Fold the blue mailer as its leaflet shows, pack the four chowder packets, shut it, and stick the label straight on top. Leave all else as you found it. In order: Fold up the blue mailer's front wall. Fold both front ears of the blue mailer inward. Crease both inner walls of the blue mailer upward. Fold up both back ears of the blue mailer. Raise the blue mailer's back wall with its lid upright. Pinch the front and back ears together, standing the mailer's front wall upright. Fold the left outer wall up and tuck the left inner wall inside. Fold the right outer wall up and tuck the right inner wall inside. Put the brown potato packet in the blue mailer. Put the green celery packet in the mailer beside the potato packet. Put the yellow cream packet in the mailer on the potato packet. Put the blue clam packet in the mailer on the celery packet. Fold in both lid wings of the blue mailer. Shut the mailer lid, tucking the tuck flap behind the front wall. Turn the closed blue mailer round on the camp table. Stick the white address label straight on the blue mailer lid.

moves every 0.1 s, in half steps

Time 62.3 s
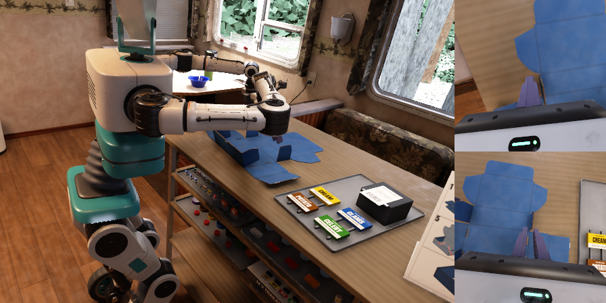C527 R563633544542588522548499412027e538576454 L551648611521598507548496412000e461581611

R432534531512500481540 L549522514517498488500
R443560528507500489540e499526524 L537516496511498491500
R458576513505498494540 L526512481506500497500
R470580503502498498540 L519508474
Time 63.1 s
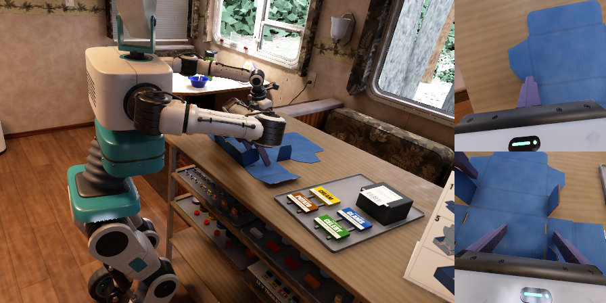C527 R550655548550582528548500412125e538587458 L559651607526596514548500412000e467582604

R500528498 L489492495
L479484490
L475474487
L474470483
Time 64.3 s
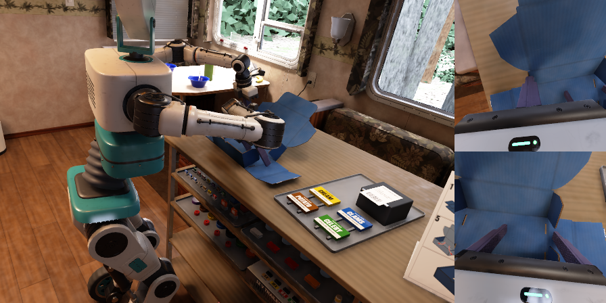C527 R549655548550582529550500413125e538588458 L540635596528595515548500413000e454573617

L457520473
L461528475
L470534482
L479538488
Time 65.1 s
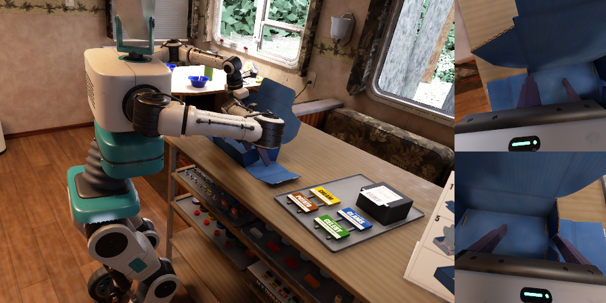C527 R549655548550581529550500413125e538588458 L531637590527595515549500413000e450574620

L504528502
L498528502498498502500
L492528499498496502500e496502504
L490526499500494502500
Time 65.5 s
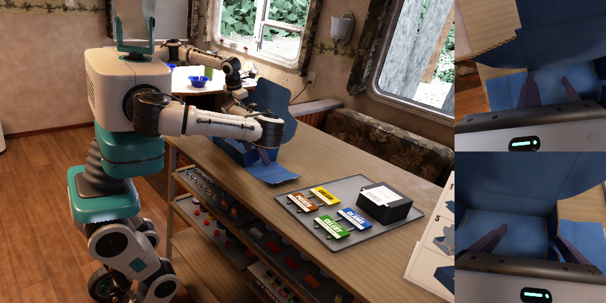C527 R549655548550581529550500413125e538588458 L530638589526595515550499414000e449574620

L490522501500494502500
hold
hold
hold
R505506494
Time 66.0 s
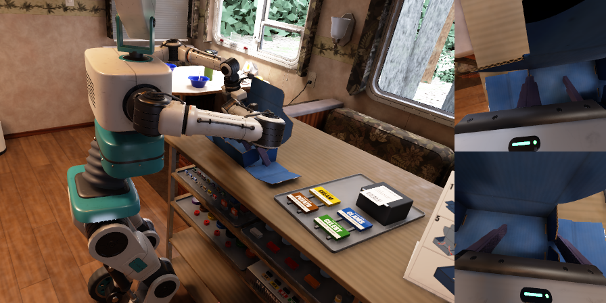C527 R549655548550581529550500413125e538588458 L529639589526595515552500415000e449574621

R505488489500502500460
R511476475508500487460
R512470465515498474460e504494450
R513476459519496470500e503500442
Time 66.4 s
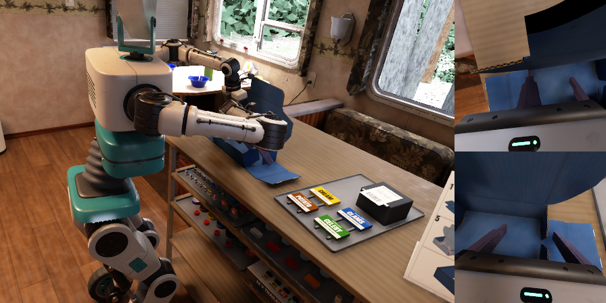C527 R551650543557575533550500414125e538587451 L529639589526595515552499415000e449573621

R513478459520496468500
R506476468518498470460
R498474480517498472460
R497482490513498477460
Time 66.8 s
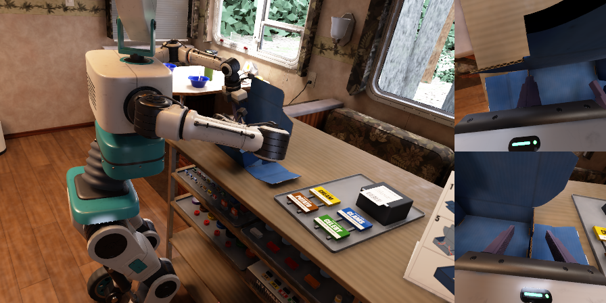C527 R551645536571554545553501415082e538590441 L529639589526595515552499415000e449574620

R496488496508500485460
R498494500505502492463
hold
hold
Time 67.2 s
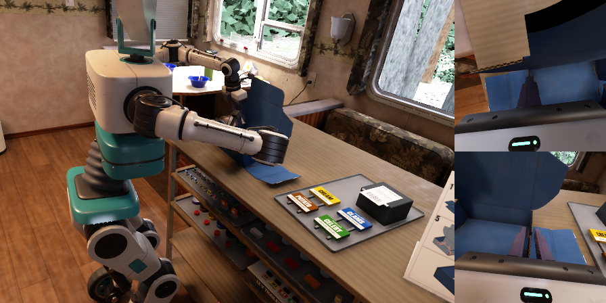C527 R551643535575547547552501415023e537592441 L529639589526595515552499415000e449574620

R502502502500500500476
hold
hold
hold
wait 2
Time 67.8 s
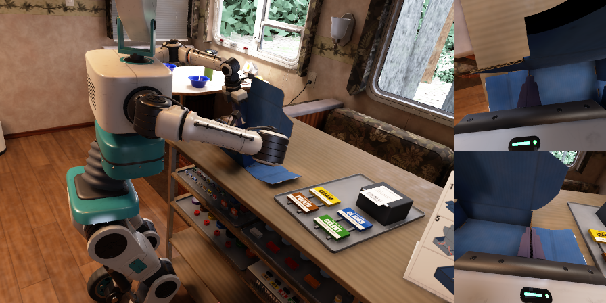C527 R551643535575547547553500415002e537592441 L529639589526595515552500415000e449574620

R504508502495500508506
R508516505490500515500
R511530507483500526500e504474504 L498516502
R511542507476502536500e503468510 Le500498500
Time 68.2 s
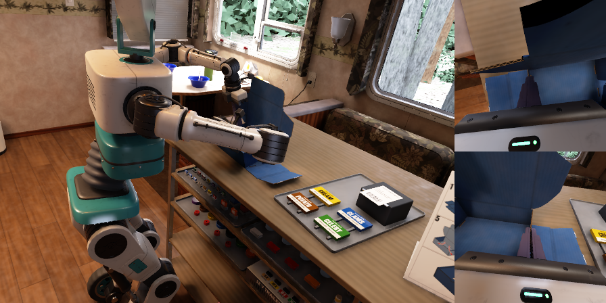C527 R552644536571554545554500416003e538589441 L529639590526595516552500415000e449574621

R511546505475502539500e502474514
R511546505478502536500e502482518 Le502502500
R508544503478502532500
R506540503483502526500
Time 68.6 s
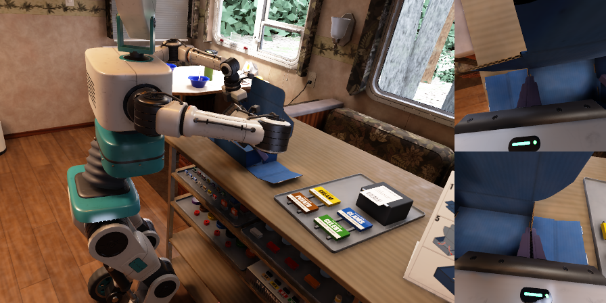C527 R554650537554577534554500416003e538584443 L529639590526595515552500415000e449573621

R504542500488502519500
R502542498
R502534498
hold
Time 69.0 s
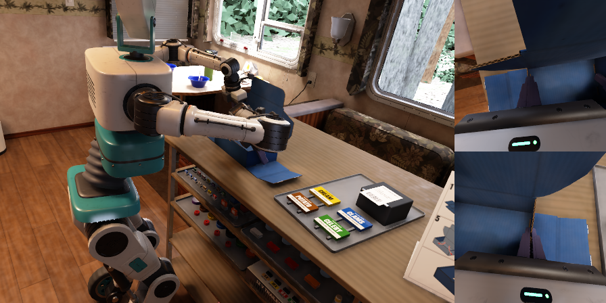C527 R554655537548582530553500415003e538584445 L529639590526595515552500415000e449573621

hold
R500522496498500502504
L500510500
L496492498
L489474493
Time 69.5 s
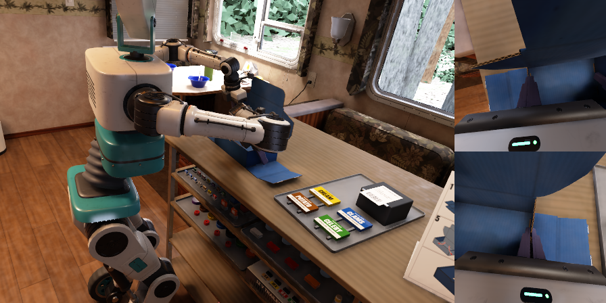C527 R554655537548582530553500415002e538584445 L528637589525596515552500415000e449573621

L470464479500498500500
L450468464
L438484457
L440504457e485492506
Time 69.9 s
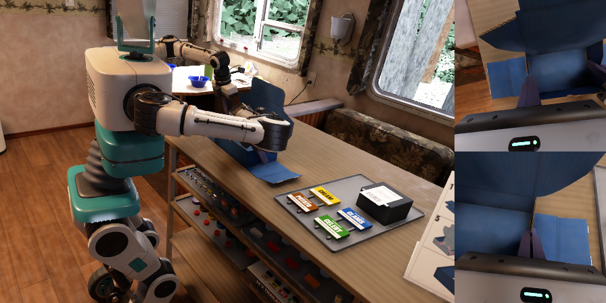C527 R554655537548582530553500415002e538584445 L516632581526595516553500415000e445570622

L466524476
L496538496
L511536505
L515528508
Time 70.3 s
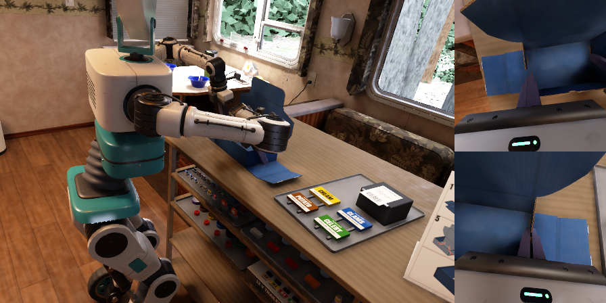C527 R554655537548582530553500415002e538585445 L515638580525595515553500415000e445572623

L517522510
L519528514
L517530512
hold
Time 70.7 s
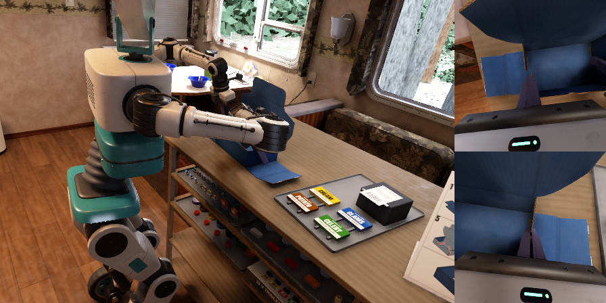C527 R554655537549582530552500415003e538585446 L516638581525596515553500415000e445573622

hold
hold
R502522498500498504490
R504522500 L505524507
hold
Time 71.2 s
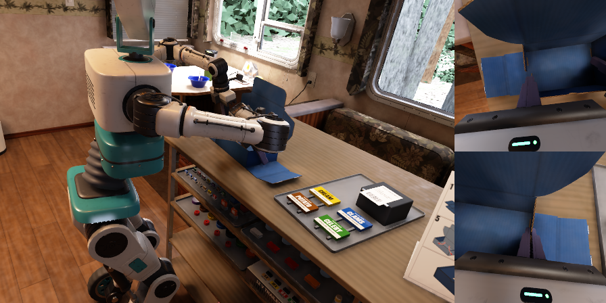C527 R554655537549582530552500415003e538585446 L517638581526595515553500415000e446573622

R506522501 L504520504
L500500502
L494478501500502502500
R506522501 L491468511502512504500
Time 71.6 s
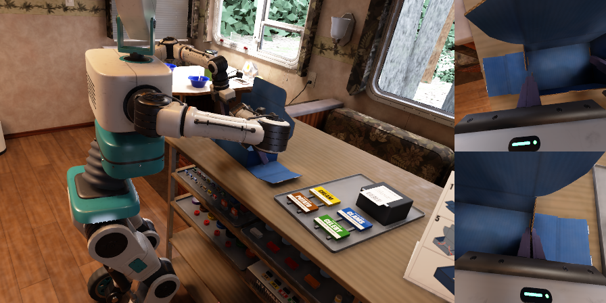C527 R555655538548582530553500415002e538585445 L516635581525596515551500414000e445572623

L488474521503524506500
L486488531503532508500
L484498536503536508500e464494516
Re500502502 L484502536503536508500
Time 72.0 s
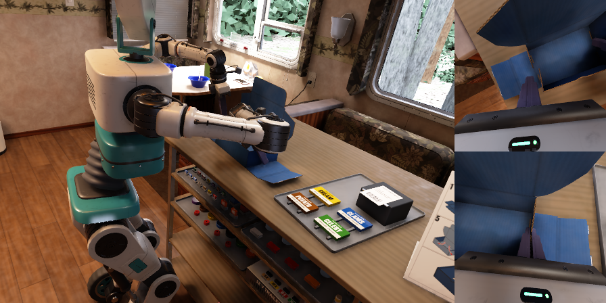C527 R555655538548582530553500415002e538585445 L512633588523597512528505404000e439570626

L486500537503536508500
L486500537505536509500
L484502536505534511500
L486502537505534511500
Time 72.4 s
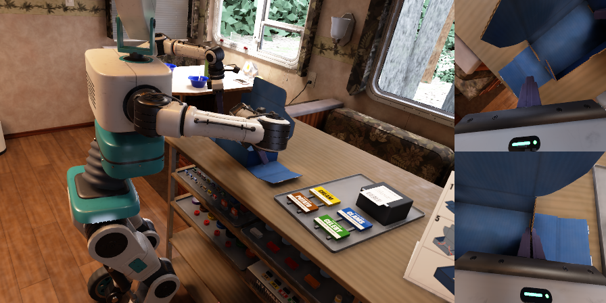C527 R555655538548582530553500415002e538584446 L508632596519598509501509400000e432571628

L488504537505536509500
L486506535503536508500
L484508536503536508500
L486514537503536506500
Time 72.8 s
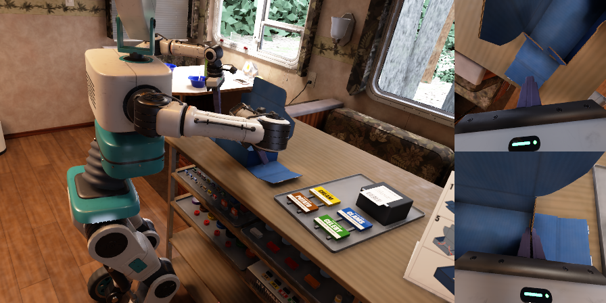C527 R555655538548582530553500415002e538584446 L504633603515599507473511404000e427572630

L488518537500536504500
L488522535496536500500
L486528535494536497500
L488532535492536495500
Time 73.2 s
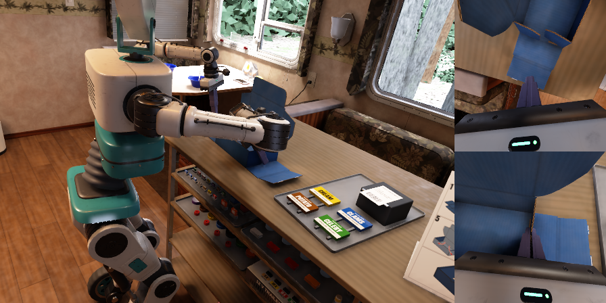C527 R555655538548582530553500415002e538584446 L501638611517599499448508415000e419576632

L488534535492536495500
L488536533494536497500
L488536533494536497500e473510503
L488534531494536495500
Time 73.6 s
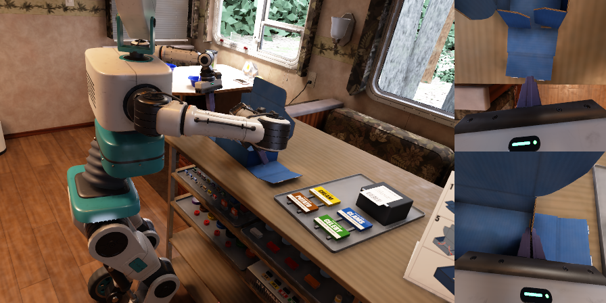C527 R555655538548582530553500415002e538584446 L498645618519598489427506432000e412579634

L487532529494532495500
L491526523494524497500
L496516518496516498500
L499508508498510500500
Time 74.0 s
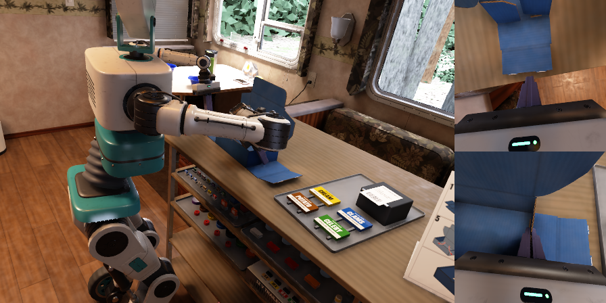C527 R555655538548582530553500415002e538584446 L496650623519597483417506444000e408581634

L500504502
hold
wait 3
L504504502
L506504503
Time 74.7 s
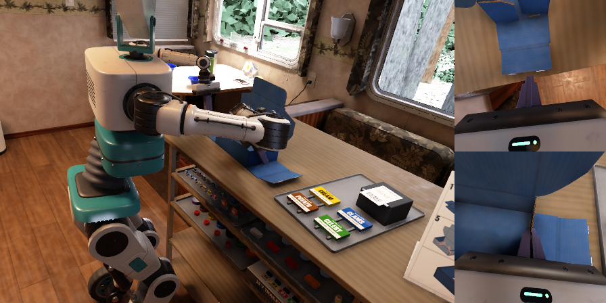C527 R555655538548582530553500415002e538584446 L495650623518597483417506445000e408582634

hold
hold
hold
L500522498
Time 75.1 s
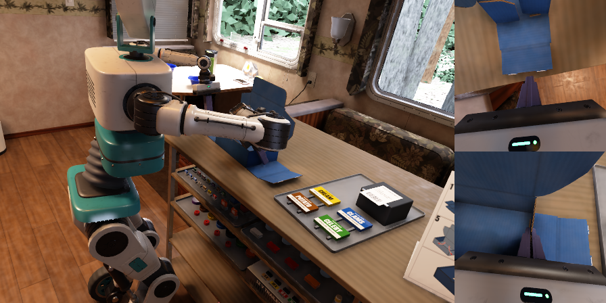C527 R555655538548582530553500415002e538584446 L496650623518597483417506445000e409582634

L501538494500498500500
L506532487
L512512479
L514496481494500497500
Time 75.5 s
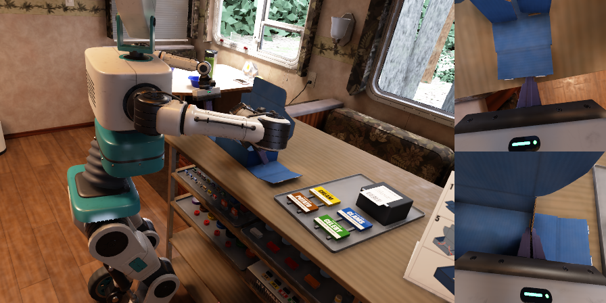C527 R555655538548582530553500415002e538584446 L497655619519597482417506445000e410583634

L511486489487500492500
L512476487477500487500
L514468481472500483500
L517464476470500481500
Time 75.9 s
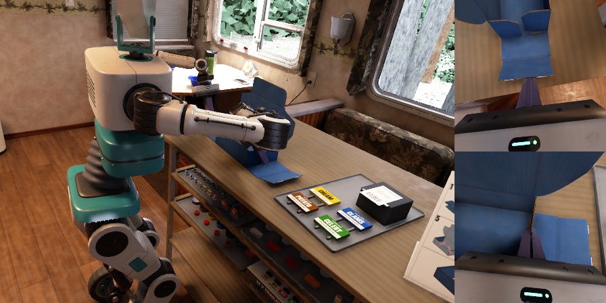C527 R555655538548582530553500415002e538584446 L499649616529590466418505443000e406584634

L519468472470500482500
L526476463476500485500
L533482453483498490500
L539486442500496498500e524492501
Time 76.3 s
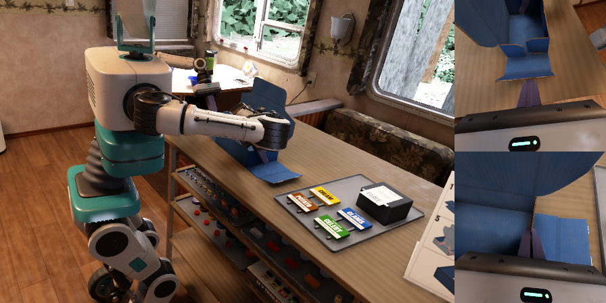C527 R555655538548582530553500415002e538584446 L505644607537580453419504442000e404586633

L539486438519494508500
L535476442529494511500
L527468453531492512530
L524464462533492512500
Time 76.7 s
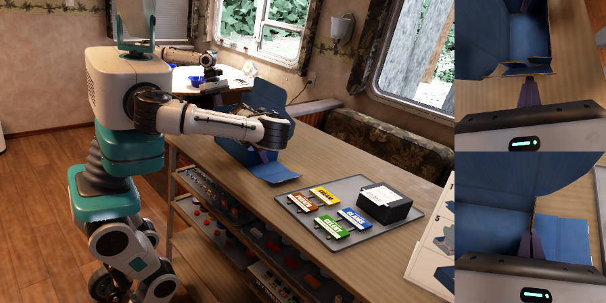C527 R555655538548582531553501415002e538583445 L511637595532591474421511439000e415580633

L526462467533490512540
L531456471533490508540e579450479
L535454478533490508540e584448469
L541450476534490506540e587446458
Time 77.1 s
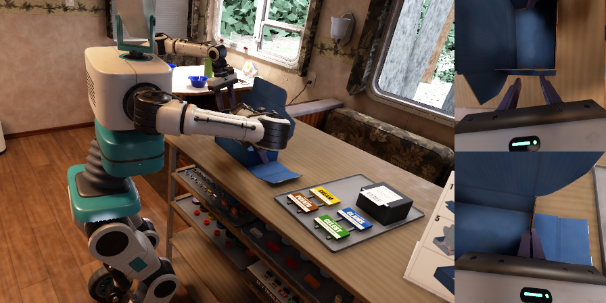C527 R555655538548582531553500415002e538584446 L517627588527596501425522438060e433570628

L548452471532490502530e588446448
L550480463530490497500
L545518461529490495500
L527554471521492490500
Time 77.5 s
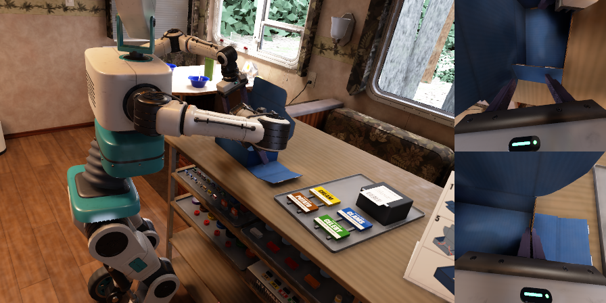C527 R555655538548582531553500415002e538584445 L526625580529592525430538440080e452562616

R502522498498500502500 L510572483513492487500
L496568500507494489500
L491548507505496492500
L493528505
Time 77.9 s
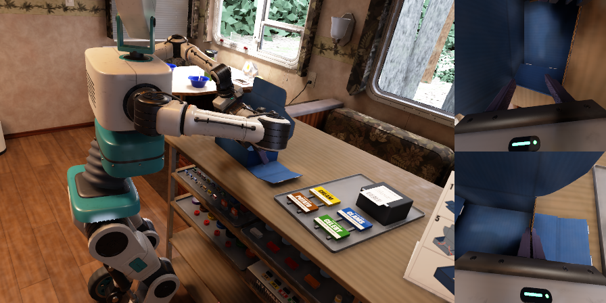C527 R555655538548582530553500415002e538584446 L526637580535588532436548440080e455567615

hold
hold
hold
L507514511
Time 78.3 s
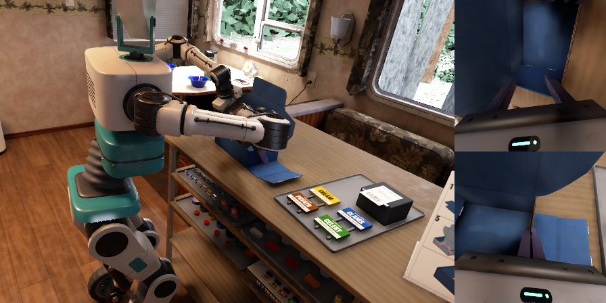C527 R555655538548582530553500415002e538584446 L526638580535588532436547439080e455568615

L514522516
L518522518
L514518518
L503512523
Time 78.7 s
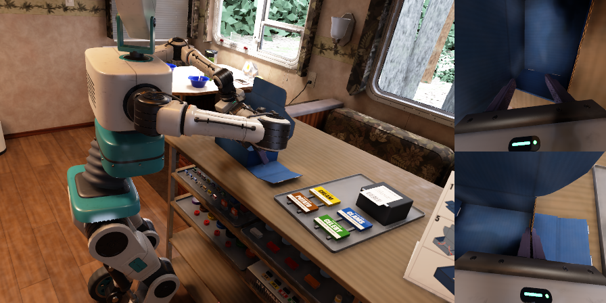C527 R555655538548582530553500415002e538584446 L529641583534588532436547439080e455570615

L491504529
L484500532e474492519
L482500534
L484498530
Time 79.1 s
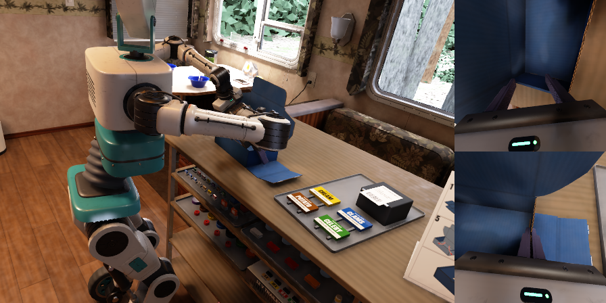C527 R555655538548582531553501415002e538584446 L526641587535588531436547439081e450569619

L484498532
R507522491 L487500529
L489504525
L491518523
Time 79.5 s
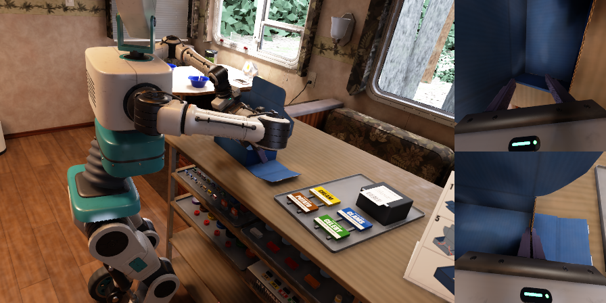C527 R554655539548582531553501415002e538584447 L525641589536588529437546438081e448570621

L492532521
L492540521
L492550519
L492548515
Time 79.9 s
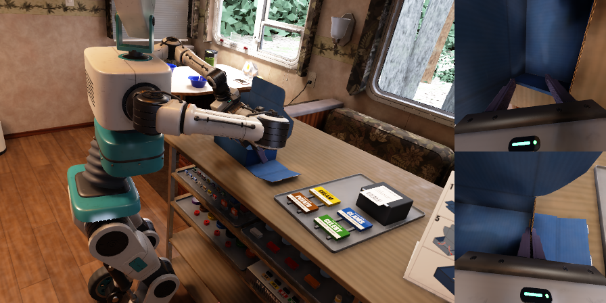C527 R554655539549582530553500415002e538584448 L525643589539586532439550439081e448571621

L495546509
L499546506
L502544500
L502544496
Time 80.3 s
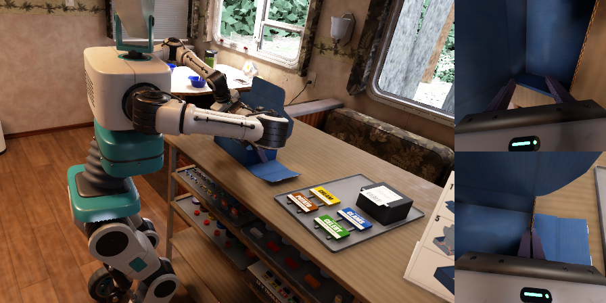C527 R554655539549582530553500415002e538584448 L526643588539585536440553440082e450572619

L505544492
L505544492
hold
hold
hold
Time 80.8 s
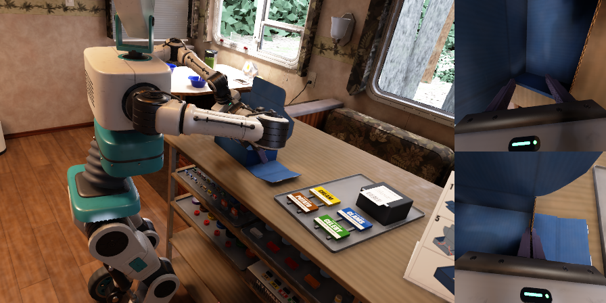C527 R554655539549582530552500415002e538584447 L526643588539584537440554441082e452572618

L500520496
L499498494488500515460
L501480488486490515460e509480491
R507522491498500504523 L502466482485478512460e516476484
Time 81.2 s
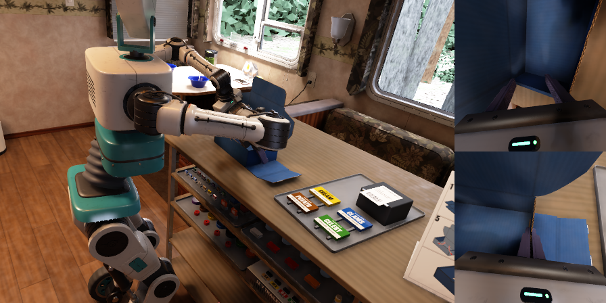C527 R554655539548582531553501415002e538584446 L526641587533588534439547436080e453570617

L496466483483472512500
R507520491 L487476490480472514500
R505512491491498509500 L485478492478474514500
R505498491486496515500 L483480492480474514500
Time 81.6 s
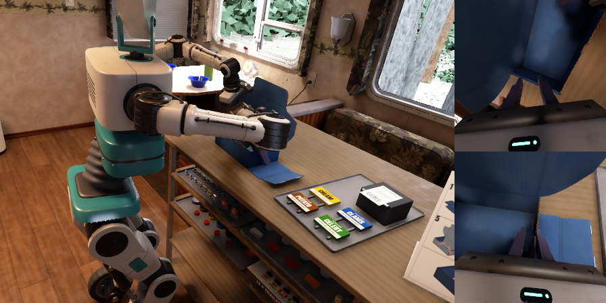C527 R555655538546584530554500416025e538583446 L524634584518595526451532419040e455567615

R501480492484492520500 L485484494483472510500
R496458498481488522500 L484490496485470506500
R494448499479486524500 L488496501488468501500
R494450497477484526500 L492500501491466495500
